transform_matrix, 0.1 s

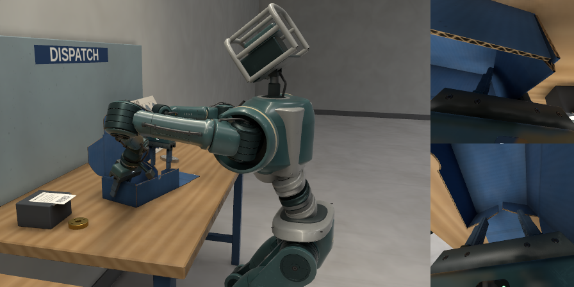R 496 -96 84, 2 2 -100, 100 -8 2, 64. L 538 122 36, 44 -6 -89, 13 99 0, 39. Base. Camera -275 1167 515, 38 -90 -23, -92 -40 2
right matrix: 0.075 0.997 0.017 0.496 0.997 -0.076 0.015 -0.096 0.017 0.016 -1.000 0.084; gripper: 0.064
left matrix: -0.887 0.126 0.445 0.538 0.111 0.992 -0.058 0.122 -0.448 -0.002 -0.894 0.036; gripper: 0.039
base: 0.000 0.000 0.000

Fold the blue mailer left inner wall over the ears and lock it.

right matrix: 0.071 0.997 0.013 0.494 0.997 -0.071 0.005 -0.097 0.006 0.013 -1.000 0.067
left matrix: -0.883 0.125 0.452 0.543 0.112 0.992 -0.055 0.135 -0.456 0.002 -0.890 0.032; gripper: 0.028
